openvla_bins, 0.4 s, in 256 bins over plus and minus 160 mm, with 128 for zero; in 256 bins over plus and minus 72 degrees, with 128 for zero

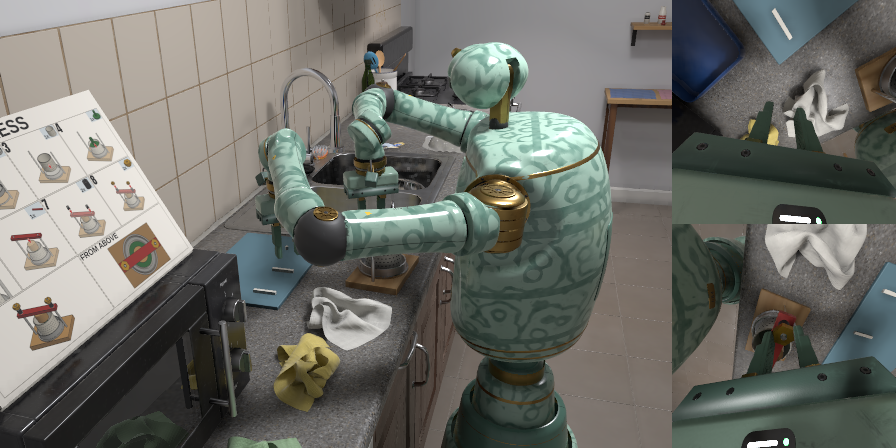R 80 -1 1435, 5 92 40, -98 13 -17, 28. L -98 53 1333, 3 92 39, 93 -17 34, 30. Base. Camera 726, -4 -92 -39

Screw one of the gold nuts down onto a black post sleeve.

128 128 128 128 128 128 57 128 128 128 128 128 128 69 128 128 128
